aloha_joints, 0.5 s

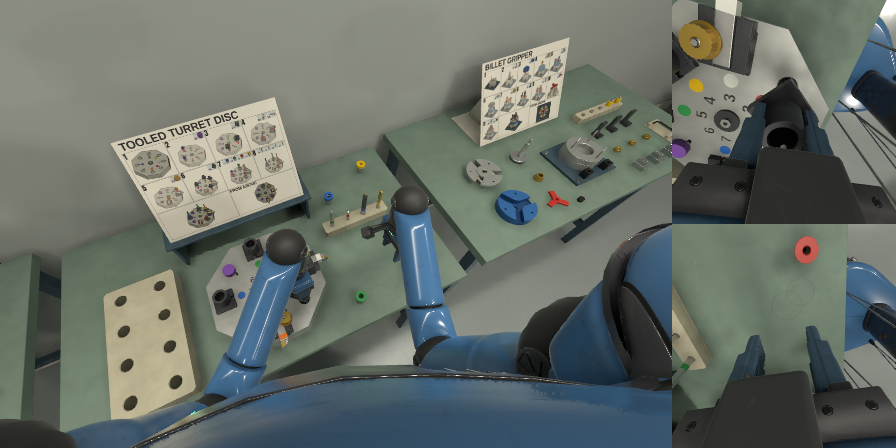R joints 4 2 110 0 -112 71, 439 -245 972, 0 0 -100, -97 -24 0, 46. L joints -33 1 113 0 -113 -40, 380 24 982, 2 -1 -100, -95 -30 -2, 38. Torso joints 807. Base. Head -11 58. Camera 99 -15 1718, 52 -10 -85, -20 -98 0
[-0.572, 0.021, 1.975, -0.005, -1.970, -0.695, 0.40, 0.078, 0.036, 1.924, -0.003, -1.956, 1.246, 0.49, 0.807, 0.000, 0.000, 0.000, -0.199, 1.016]

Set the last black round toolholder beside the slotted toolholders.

[-0.576, 0.041, 1.943, 0.002, -1.981, -0.748, 0.28, 0.080, 0.035, 1.924, -0.001, -1.955, 1.245, 0.49, 0.807, 0.000, 0.000, 0.000, -0.197, 1.016]
